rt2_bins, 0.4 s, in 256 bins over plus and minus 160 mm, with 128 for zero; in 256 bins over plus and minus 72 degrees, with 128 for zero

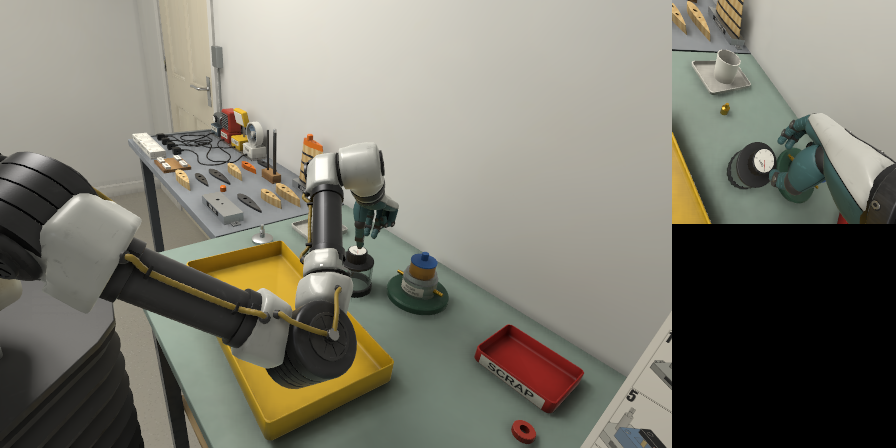R 501 -467 136, 0 0 -100, 97 -25 0, 40, tips 15 19 124, 24 74 125, 6 74 125, -10 40 64, -21 39 59. Base. Camera -242 -536 552, 87 16 -47, 22 -97 8

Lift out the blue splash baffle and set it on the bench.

0 135 60 130 128 128 128 174 128 133 128 128 122 128 128 123 128 128 128 128 128 128 128 128 128 128
